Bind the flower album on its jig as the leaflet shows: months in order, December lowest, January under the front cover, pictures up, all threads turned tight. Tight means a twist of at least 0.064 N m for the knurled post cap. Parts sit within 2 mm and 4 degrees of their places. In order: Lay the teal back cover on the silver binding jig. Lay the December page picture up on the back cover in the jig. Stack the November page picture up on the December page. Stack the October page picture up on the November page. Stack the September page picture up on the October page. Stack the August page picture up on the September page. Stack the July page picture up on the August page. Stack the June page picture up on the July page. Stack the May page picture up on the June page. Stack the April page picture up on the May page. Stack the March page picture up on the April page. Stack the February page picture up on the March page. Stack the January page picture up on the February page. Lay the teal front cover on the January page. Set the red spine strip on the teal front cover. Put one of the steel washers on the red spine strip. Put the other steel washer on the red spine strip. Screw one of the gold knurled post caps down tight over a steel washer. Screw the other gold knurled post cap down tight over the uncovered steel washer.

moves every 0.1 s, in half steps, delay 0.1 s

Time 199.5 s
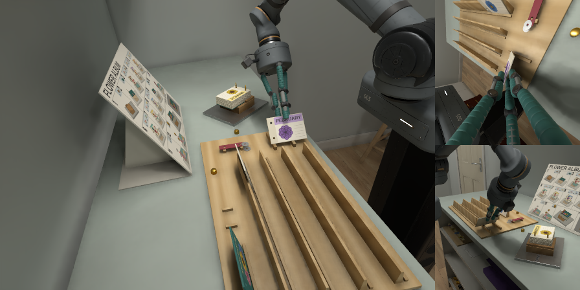C536 R539599414509577436409532527014e556505420

R495520525500500500511
R496532531
R496536529500500500507
R496530531
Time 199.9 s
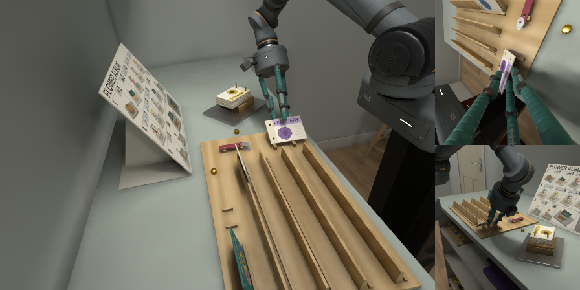C536 R539604419509577436409533527027e554509425

R494518531500500502515
R495490525
R498466514504502499521
R502464500512508498500
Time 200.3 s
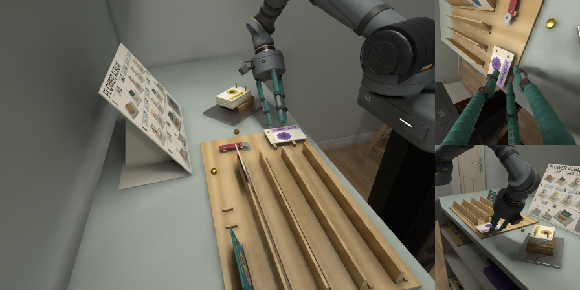C536 R538606426508576436409532527047e553511430

R504478487520514497517
R505492479530520496500
R506500473540526495519
R510502470542530496500
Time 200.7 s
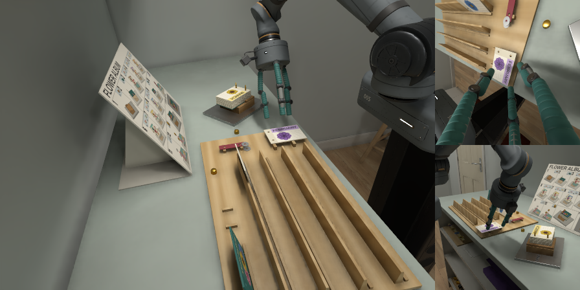C536 R538602423504585447413529540067e558504420

R510502470542530496516
R510502470544530494500e540440404
R508502471544530494517
R507502475540528495500
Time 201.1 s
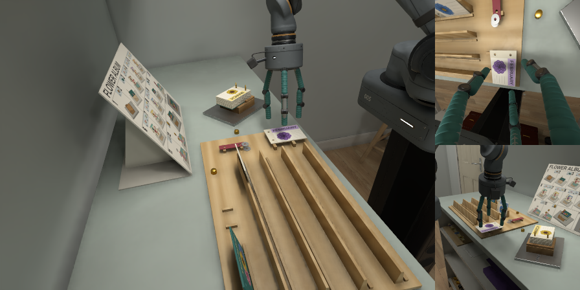C536 R540602417499597476426515566090e569492398

R507504479532522496500
R504512487520514497500
R499520496
hold
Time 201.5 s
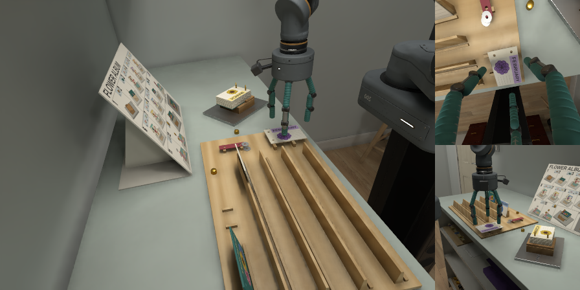C536 R542604412499600500439500579099e574487385

R500504502
hold
hold
hold
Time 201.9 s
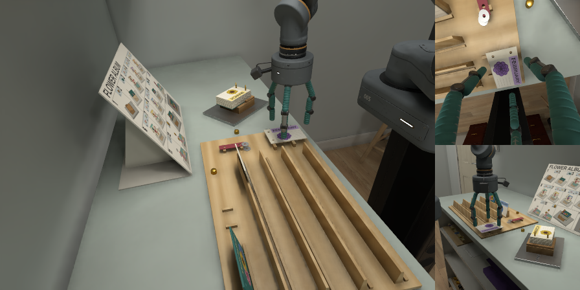C536 R542605412500600500439500579099e573487386

R500516498
R501530496500500500496
R497532496
R496524499
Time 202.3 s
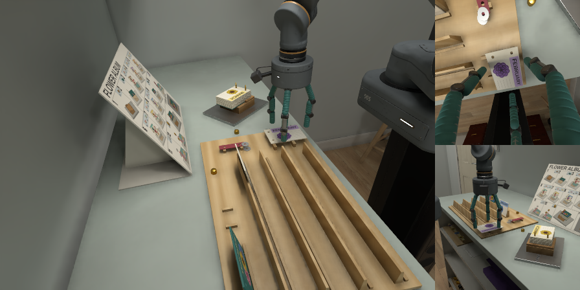C536 R542609411500600500439500579099e571489387

R496512501
hold
R500500500
R500500500500500500481
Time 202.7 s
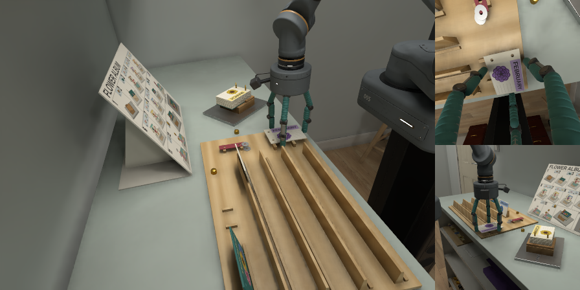C536 R541612411500600500439500579095e569491388

hold
R500500500
hold
hold
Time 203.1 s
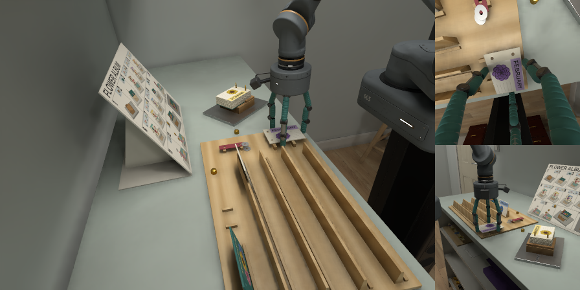C536 R541612411500600500439500579088e569491388

hold
hold
hold
R500482500
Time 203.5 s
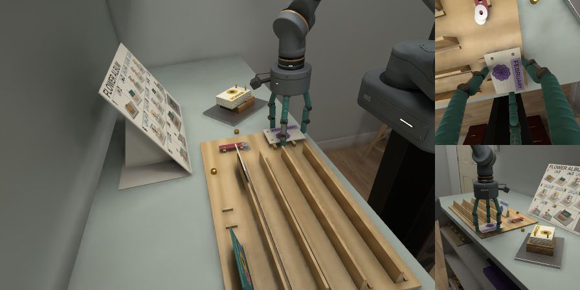C536 R541612411500600500439500579087e569491388

R500462500
R500438500
R500422500
R502416500
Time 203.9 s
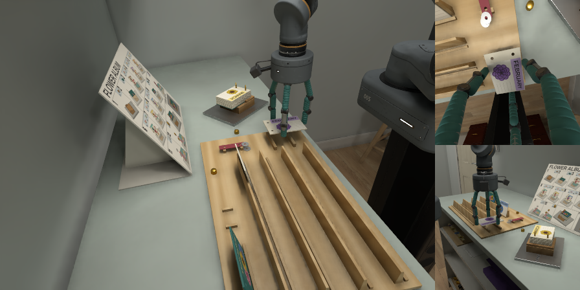C536 R541599411499600501439499579087e575484383

R502420500
R500438498
R498458500
R498480500
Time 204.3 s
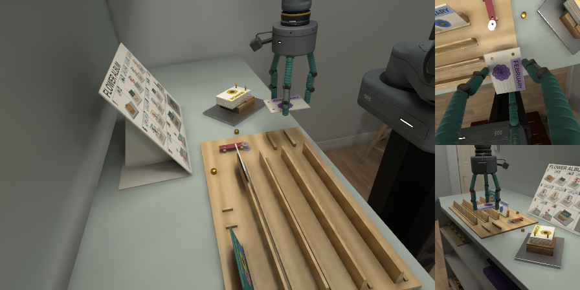C536 R541586411500600500439499579087e580480378

R500494500
hold
hold
R493500511500480500500
R485500522500458500500
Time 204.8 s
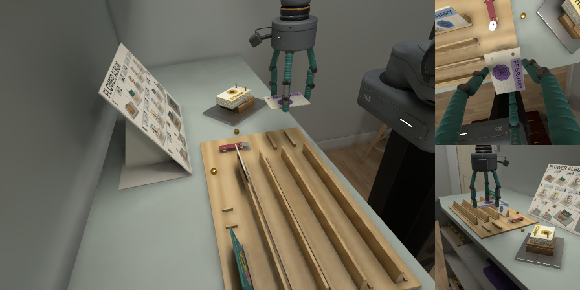C536 R541585411500600500439500579087e580480378

R478500531500438500500
R475500538500424500500e477516525
R473500540500418500500e475518528
R473500540500418502500e474518530
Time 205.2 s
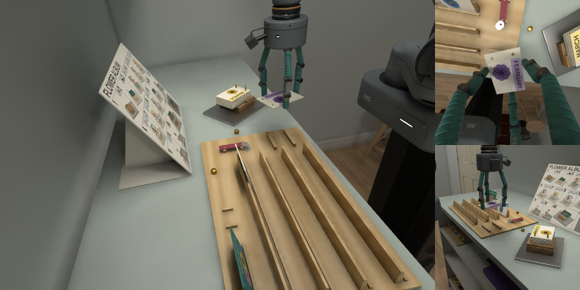C536 R537585418501600500411501545087e576482382

R471500540500418502500
R473500540500418500500
R473500540500416500500
R473500540500416502500
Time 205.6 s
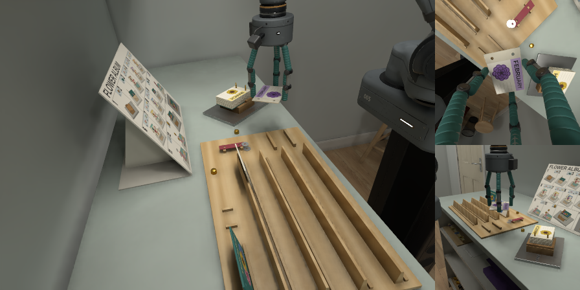C536 R530585427501600500403501477087e568486390

R473500540500416502500
R473498540500418500500
R471500540500418500500
R471500540500418502500
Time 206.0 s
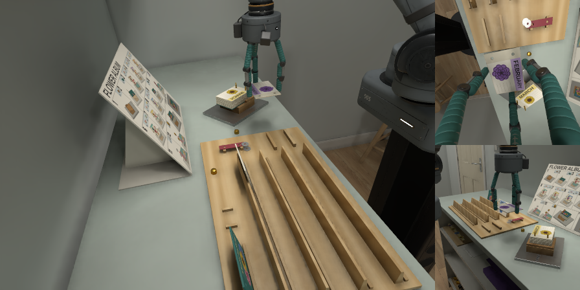C536 R525584435501600500430500429087e563488395

R473500540500416502500
R473500538500416502500
R473500538502416500500
R473500540502418500500e474516530
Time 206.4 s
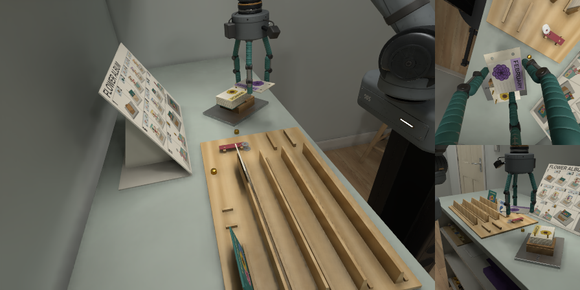C536 R519584444500600499486500401087e557490402

R473500540500418500500e474518532
R473500540500416502500e474518534
R471500540500416502500
R471500540500418502500
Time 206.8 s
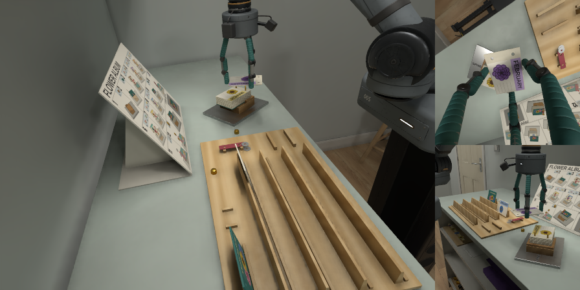C536 R513584453501600500547500412087e551494409

R473500540500418500500
R473504540500420500500
R480524531500436502500
R485542520500456502500
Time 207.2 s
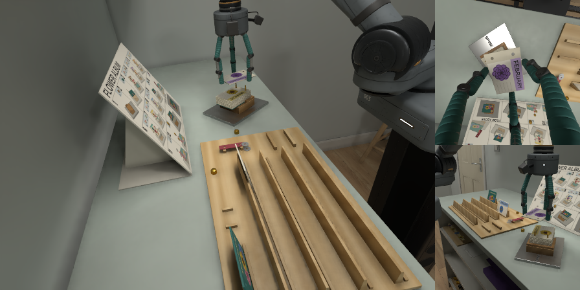C536 R508585461501600500590499456087e545496417

R493544509502478502500
R498534502
R500518498
R500504500500500500500
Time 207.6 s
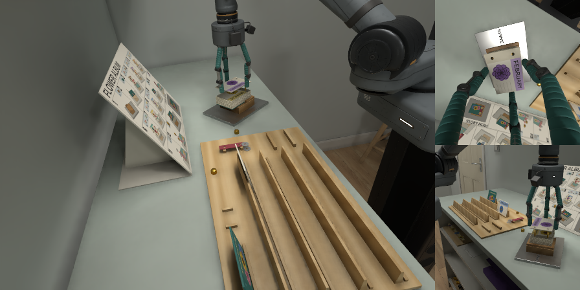C536 R506594464500600500597500475087e542500420

hold
hold
hold
hold
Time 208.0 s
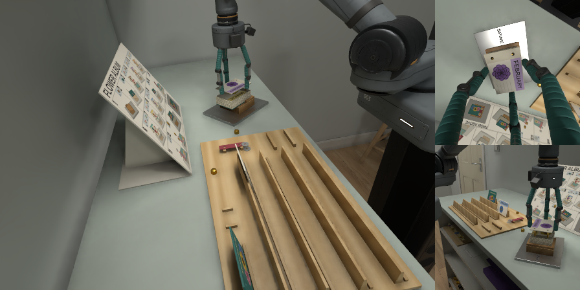C536 R506594464500600500597500475087e542501421

hold
R498504498500498500500
R496506499500496500500
R498510498500496500500
R500514500
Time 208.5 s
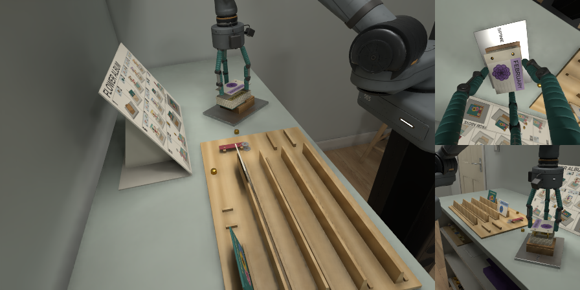C536 R505595464500600500597500477087e542501421

R500520500
R498520500
R500514498
hold
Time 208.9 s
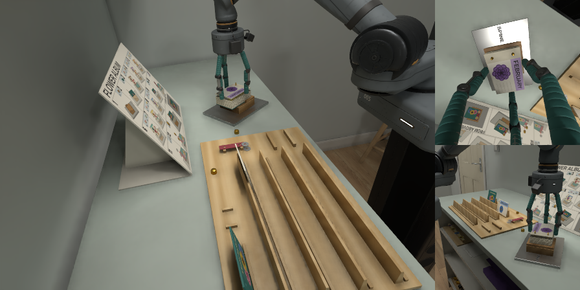C536 R505599464500600500597500477087e541503421

R500500500
hold
R500500500500500500511
hold
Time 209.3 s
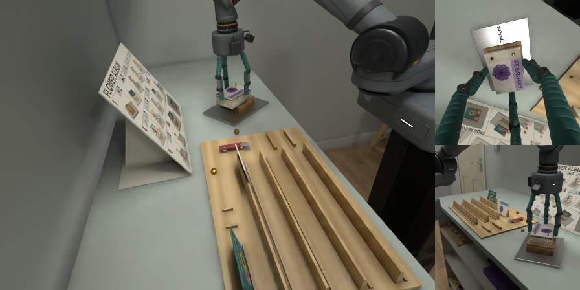C536 R505599464500600500597500477087e541503421

hold
hold
hold
hold
R500478498500502500500
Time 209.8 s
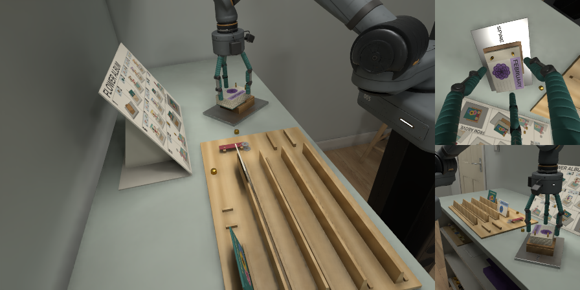C536 R505599464500600500597500477098e541503421

R499458492500506500492
R499456460502522498500
R498466424505540495483e509482432
R496480398507552495500
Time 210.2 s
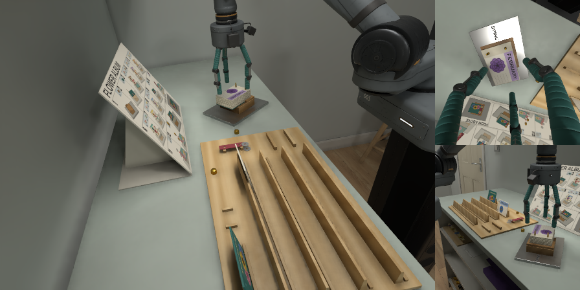C536 R505592458501600501594499466091e542499418

R497490387509558495485
R497496387509560493500
R495498388507560493485
R494498384507560493500
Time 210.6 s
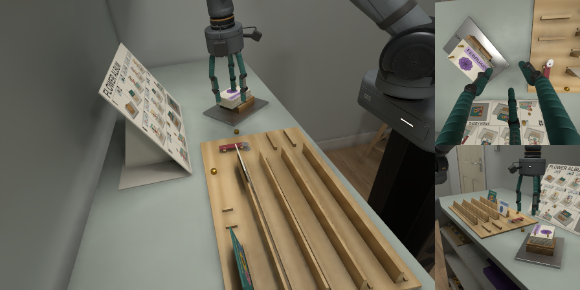C536 R503589431507600507567500425068e545495395

R496498383507560493485
R497498385507560495500e499508436
R497498385507562495485e494512440
R496496383507562495500e490512443
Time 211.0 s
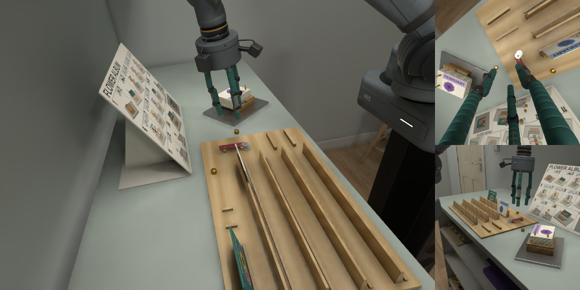C536 R502589409514599508532503405052e545496384

R495496386507560495486e489514445
R497498385507560495500
R497498389507560495489
R497500406505550495500
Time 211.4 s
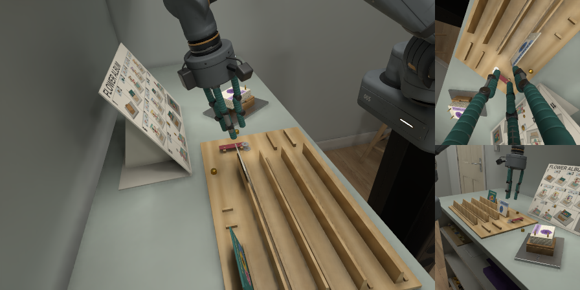C536 R501588383521597506487509401035e543499371

R498504426504538497500
R501512460502524500500
R504520485
R504516499
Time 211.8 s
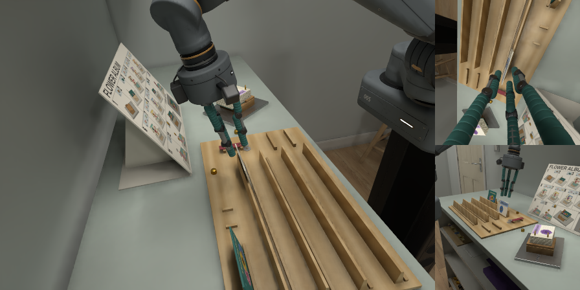C536 R501590370524597504463513408030e541501364

hold
hold
hold
hold
R502516502498500498500
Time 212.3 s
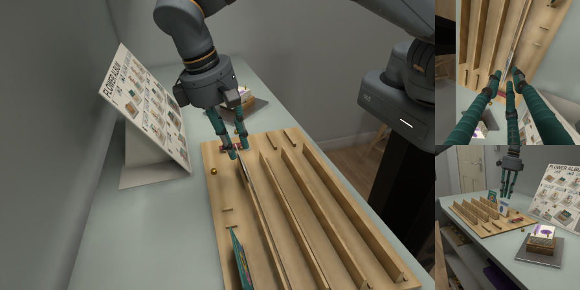C536 R502591370524597504464513408030e541502364

R506534501496500499490
R508538503
R510530503498500502500
R508516501
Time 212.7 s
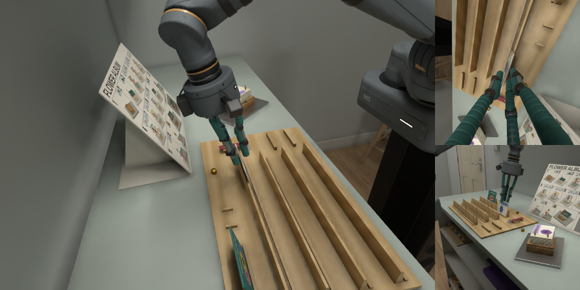C536 R503598371525597502464511408020e540504365

hold
hold
R498500500500500500480
hold
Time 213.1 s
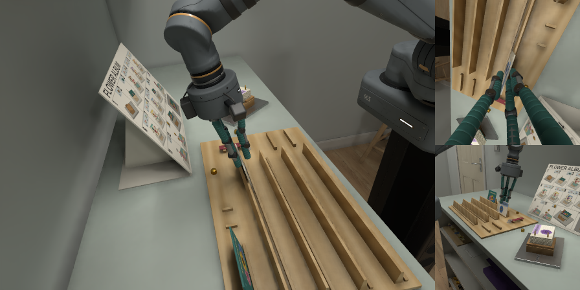C536 R504599371524597501463510408020e541504365

hold
hold
hold
hold
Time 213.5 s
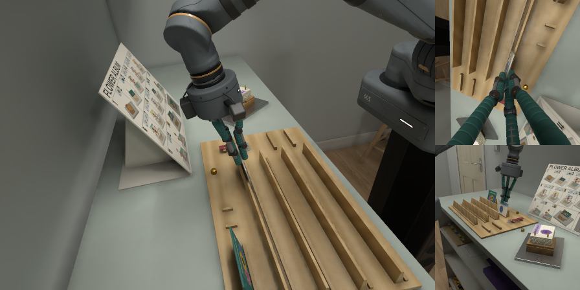C536 R504599371524597501463510408008e541504365

hold
hold
R502478500
R502450500e514484498
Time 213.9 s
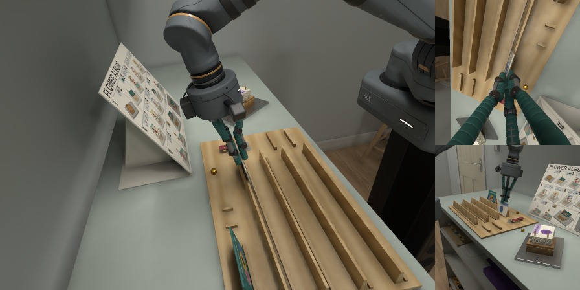C536 R504598371524597501463510407007e541504365

R500420500
R506406503500506498500
R526424531495532491500
R548456560487560482500
